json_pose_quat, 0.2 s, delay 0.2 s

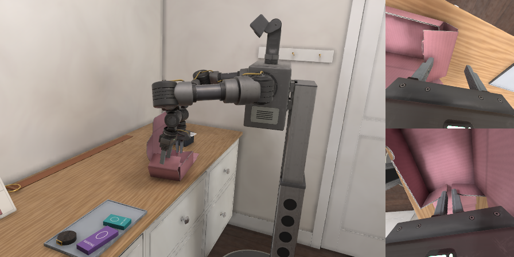R 505 -62 76, 0 1 -100, 100 1 0, 12. L 490 200 129, 17 0 -99, -1 100 0, 76. Base. Camera -19 1547 708, 26 -92 -28, -96 -28 4
{"right": {"position": [0.505, -0.062, 0.076], "rotation": [0.003, -0.705, -0.709, -0.002], "gripper": 0.012}, "left": {"position": [0.490, 0.200, 0.129], "rotation": [0.084, -0.005, 0.996, -0.001], "gripper": 0.076}, "base": [0.000, 0.000, 0.000]}

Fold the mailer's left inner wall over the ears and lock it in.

{"right": {"position": [0.506, -0.063, 0.070], "rotation": [0.003, -0.706, -0.709, -0.001], "gripper": 0.013}, "left": {"position": [0.492, 0.155, 0.104], "rotation": [0.081, -0.006, 0.997, 0.000], "gripper": 0.084}}
